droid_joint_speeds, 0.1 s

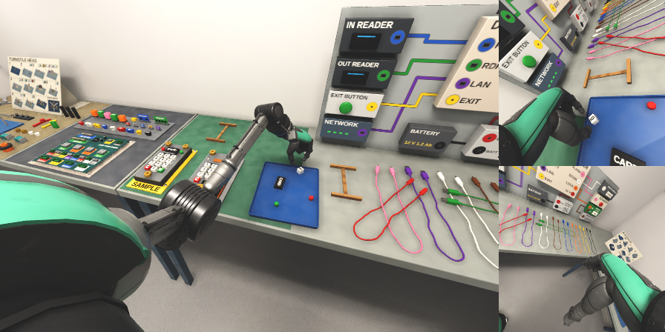R joints 118 106 -67 134 -89 103 -137, 289 -398 362, -1 1 -100, 94 -34 -1, 96, tips 15 -12 123, 21 106 124, 4 106 125, -13 107 122, -28 104 102. L joints 48 15 -9 64 40 -75 -35, 651 214 63, 4 -3 -100, -81 59 -5, 16, tips 15 -25 124, 15 -69 126, 7 -44 74, -10 -40 66, -21 -39 60. Torso joints 321. Base. Camera 97 47 505, 64 43 -64, 54 -84 -3

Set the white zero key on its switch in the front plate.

[0.00, 0.00, 0.00, 0.00, 0.00, 0.00, 0.00, 0.00, 0.000, 0.000, 0.000, 0.000, 0.000, 0.000, 0.000, 0.000, 0.000, 0.000, 0.000, 0.000, 0.000, 0.000, 0.000, 0.02, -0.02, -0.01, -0.15, 0.06, 0.08, -0.18, 0.83, 0.000, 0.000, 0.000, 0.000, 0.000, 0.000, 0.000, 0.000, 0.000, 0.000, 0.000, 0.000, 0.000, 0.000, 0.000, 0.000, 0.000, 0.000, 0.00]
